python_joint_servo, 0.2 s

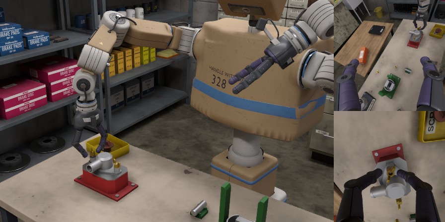R joints 109 20 -123 70 -70 25 -32, 483 -264 904, -2 1 -100, -99 14 2, 30, tips 0 -23 146, 0 24 146. L joints 135 60 -75 130 -70 18 -146, 379 190 1219, 58 -52 -62, -76 -62 -20, 126, tips 0 75 146, 0 -74 147. Torso joints 469. Base. Camera 1113 687 1526, -66 -64 -40, -70 71 1
right.servo_j([1.910, 0.346, -2.141, 1.228, -1.227, 0.442, -0.554])
right.gripper.move(0.030)
right.move_thumb(0.000, -0.023, 0.146)
right.move_index(0.000, 0.024, 0.146)
left.servo_j([2.355, 1.039, -1.317, 2.277, -1.226, 0.320, -2.552])
left.gripper.move(0.126)
left.move_thumb(0.000, 0.075, 0.146)
left.move_index(0.000, -0.074, 0.147)
torso.move(0.469)
base.move(0.000, 0.000, 0.000)

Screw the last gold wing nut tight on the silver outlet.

right.gripper.move(0.033)
right.move_thumb(0.000, -0.025, 0.145)
right.move_index(0.000, 0.024, 0.147)
